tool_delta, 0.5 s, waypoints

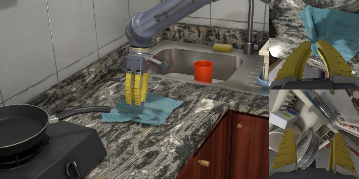R 685 442 1496, 0 100 0, 99 0 11, 110. L -30 599 1178, -12 97 -22, 31 24 92, 18. Camera 1575, -2 43 90, 100 6 0

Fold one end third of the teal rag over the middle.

R500500500500500500500 L539479504472493483498
